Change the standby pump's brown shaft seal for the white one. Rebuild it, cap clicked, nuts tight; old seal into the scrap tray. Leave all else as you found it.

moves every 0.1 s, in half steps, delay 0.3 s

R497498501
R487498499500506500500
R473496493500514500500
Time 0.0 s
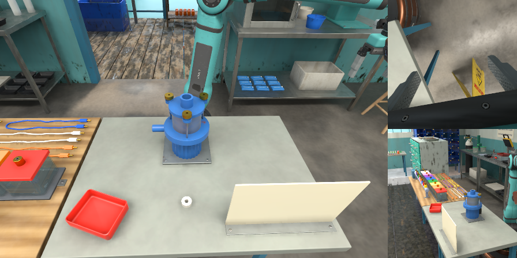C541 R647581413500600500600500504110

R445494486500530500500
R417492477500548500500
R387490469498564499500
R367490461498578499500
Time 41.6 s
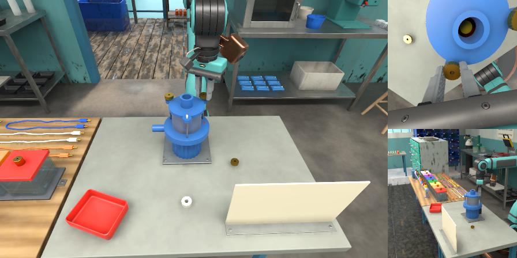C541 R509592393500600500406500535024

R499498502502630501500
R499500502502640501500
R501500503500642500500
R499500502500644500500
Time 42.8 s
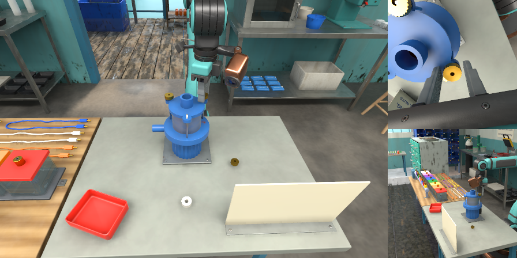C541 R509592393500600501542499591035

R500498500500644500500
R502500501500644500500
R501500503500644500500
R499500502500644500500
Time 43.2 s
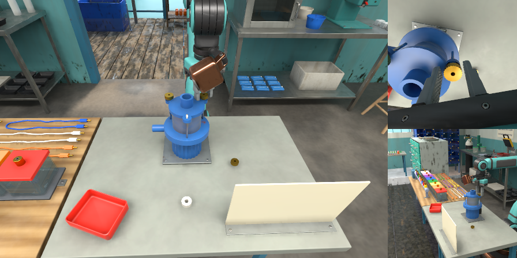C541 R509592394500600500594500535035

R499498502501644503500
R500498500502642501500
R500498500502642501500
R500498500500642500500
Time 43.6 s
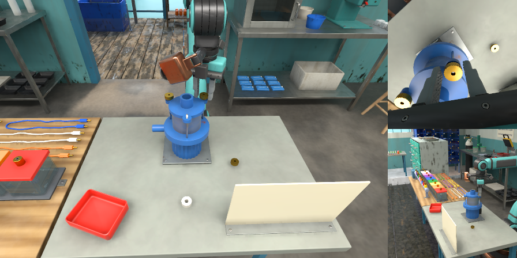C541 R509592394501600500591499459035

R500498500500644500500
R499498502500620500500
R499498502500578500500
R499498502502514501480
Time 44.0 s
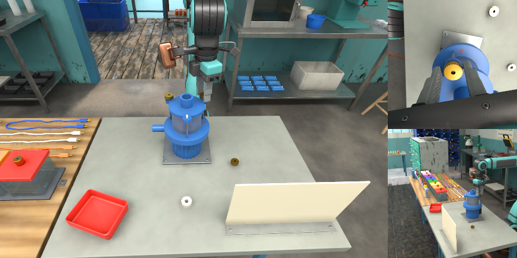C541 R509592393500600500535500406035

R502498501502444501500
R502500501500392500500
R501500503500362500500
R501500503500350500500
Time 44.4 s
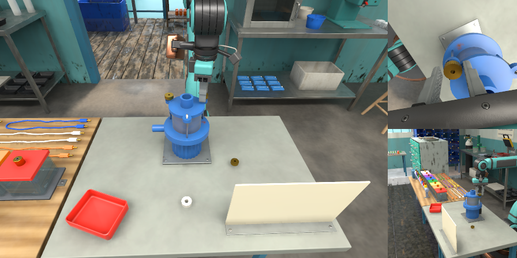C541 R509592394500600500485500401035

R500500504500346500500
R500500504500346500500
R500500504500346500500
R500500504500346500500
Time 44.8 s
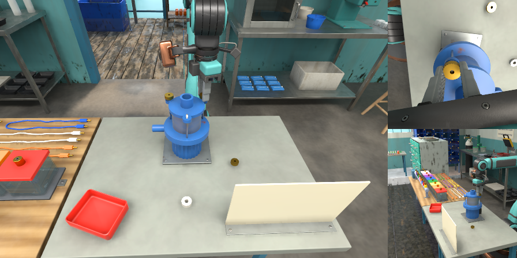C541 R509592393500600500547500411024

R500500506500346500500
R500500506500346500500
R498500506500346500500
R498500506500346500500
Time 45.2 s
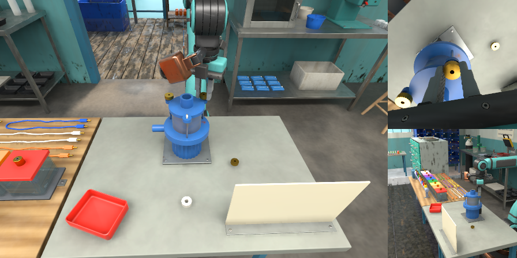C541 R509592393500600500597500475024

R498500506500346500500
R498500506500346500500
R496500505500346500500
R496500505500346500500
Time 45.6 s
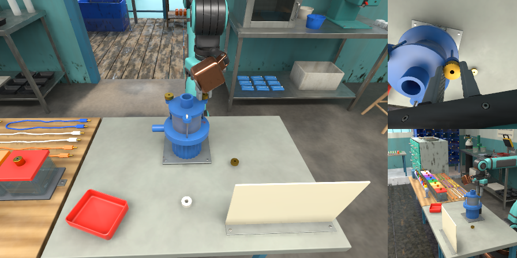C541 R509592393500600500584500555024

R496500505500346500500
R496500505500346500500
R497500503500346500500
R495500502500348500500
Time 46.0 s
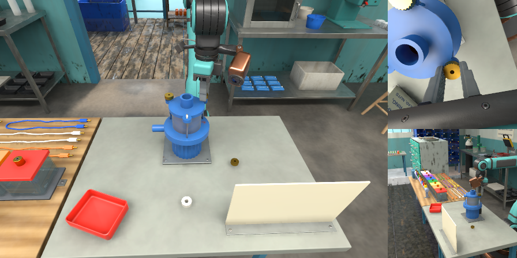C541 R509592393500600500516500599024

R495500502500348500500
R495500502500372500500
R496500500500414500500
hold
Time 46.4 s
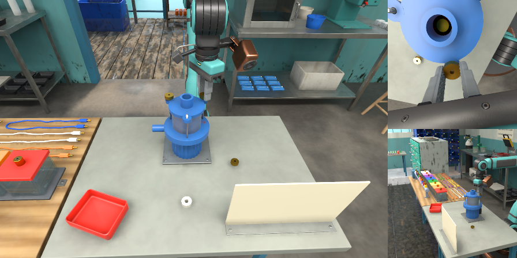C541 R509592393500600500438500578024

R497500501
hold
hold
R499498502500500500500
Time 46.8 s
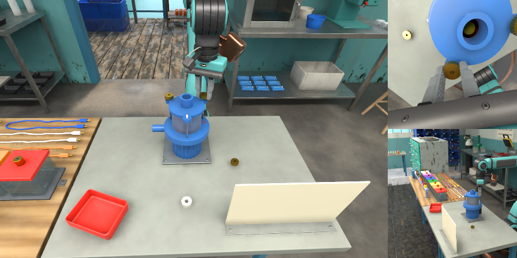C541 R509592394500600500406500534024

hold
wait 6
R499498502500508500511
R497498501500546500500
R497500501500590500500
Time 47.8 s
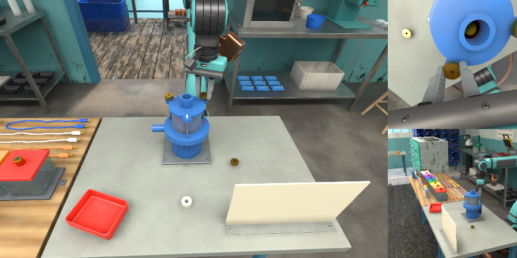C541 R509592394500600500405500532024

R498500499500626500500
R500500500500644500500
R500498500500650500500
R499498502500652500500
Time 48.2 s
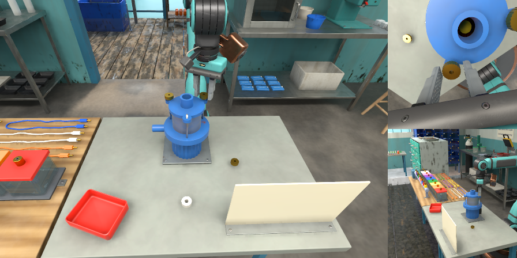C541 R509592394500600500409500542035

R499498502500652500500
R499500502499652502500
R500500500499652502500
R500498500499652502500
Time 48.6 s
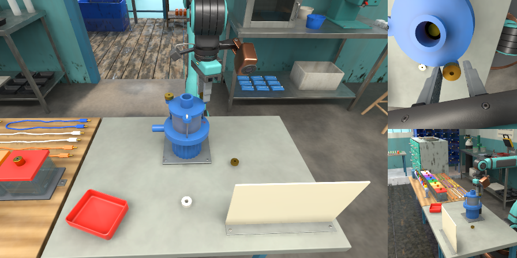C541 R509592393500600501474499597035

R502498501497652501500
R501498503497652501500
R501498503497652501500
R499498502500652500500
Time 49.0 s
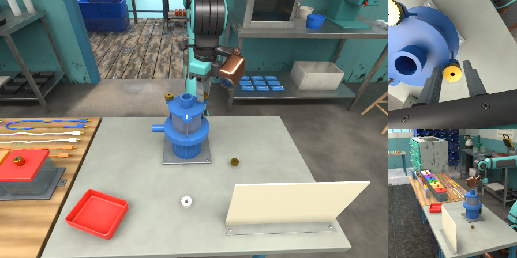C541 R509592393500600501554499584035

R500498500500652500500
R500498500500652500500
R500500500500652500500
R499500502500652500500
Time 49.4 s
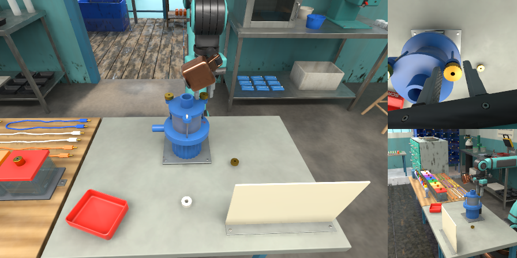C541 R509592394500600500599500517035

R499500502500652500500
R499498502502652501500
R500498500502652501500
R500498500502652501500
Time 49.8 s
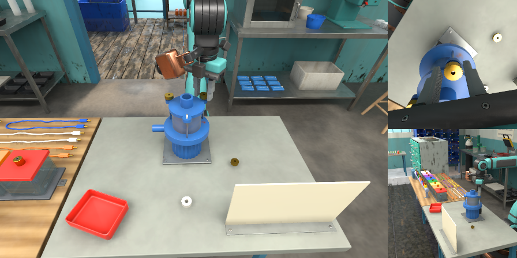C541 R509592393500600500585499447035

R502498501500652500500
R501498503500652500500
R501498503500652500500
R499498502500644500500
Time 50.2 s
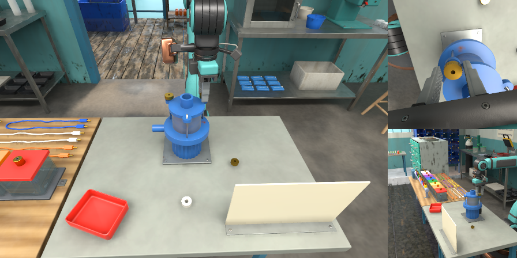C541 R509592393500600500507500400035

R500500500500606500500
R500500500500552500480
R500500500501478498500
R500498500503416499500
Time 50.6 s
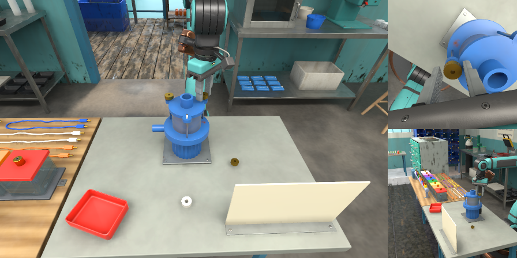C541 R509592394500600500432499427035

R499498502500374500500
R499498502500356500500
R499498502500350500500
R501498503500348500500
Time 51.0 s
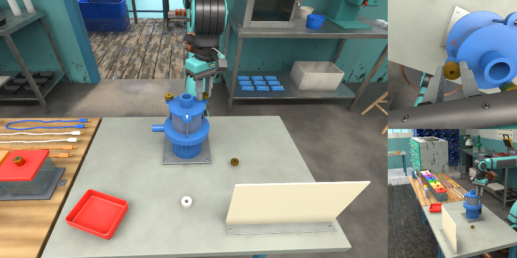C541 R509592393500600500426500433024

R501498503500348500500
R501498503500348500500
R501498503500348500500
R500498504500348500500
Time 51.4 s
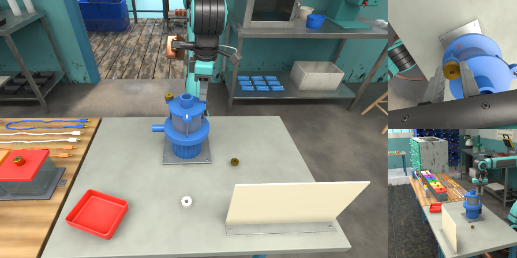C541 R509592393500600500497500400024

R500498504500348500500
R500498504500348500500
R500498506500346500500
R500498506500346500500
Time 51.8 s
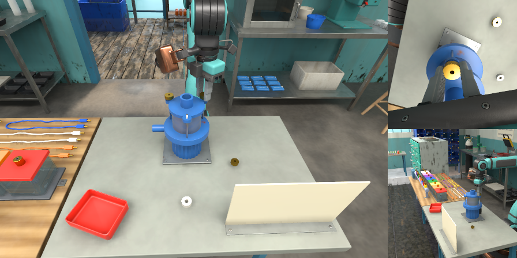C541 R509592393500600500572500430024

R498498506500348500500
R498498506500348500500
R498498506500348500500
R498498506500348500500
